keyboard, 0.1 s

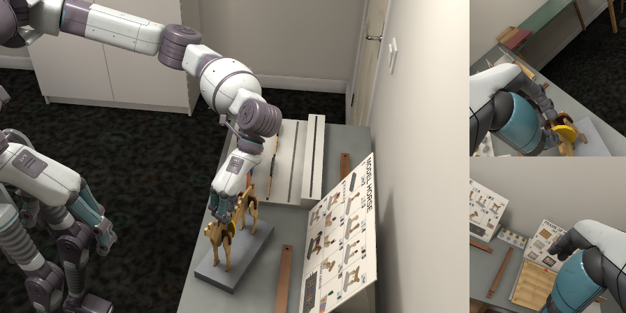R -279 619 551, 1 100 0, 95 0 -30, 119, tips 21 -14 152, 30 130 154, 6 130 155. L -36 952 900, -4 100 -4, 48 5 88, 16, tips 22 -40 153, 34 -76 155, 9 -76 155. Base. Camera 1152, -1 65 76, 100 2 0

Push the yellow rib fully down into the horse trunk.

L> d2 w1 i2 l1 x1
